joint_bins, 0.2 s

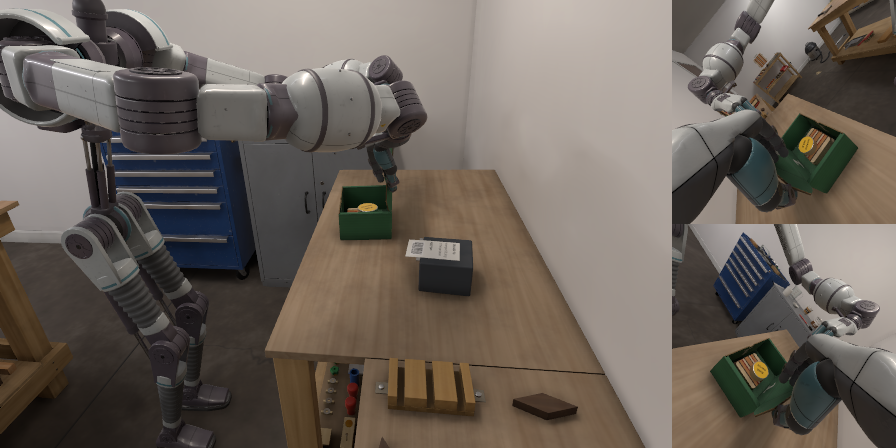R joints 95 38 -93 74 132 -63 -92, 767 -107 178, 17 20 -96, -35 93 13, 40, tips 21 31 152, 30 87 154, 6 94 154. L joints 72 35 -53 77 102 -79 -79, 761 119 179, 18 -18 -97, 30 95 -12, 47, tips 20 -25 153, 30 -92 154, 6 -93 154. Torso joints 552. Base. Camera 732 -1095 559, -9 89 -45, 100 7 -6

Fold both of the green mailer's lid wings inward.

131 138 121 150 118 160 157 46 128 130 128 128 126 128 128 125 128 121 137 128 149 114 152 159 72 129 124 127 128 131 128 128 130 128 128 128 128 128
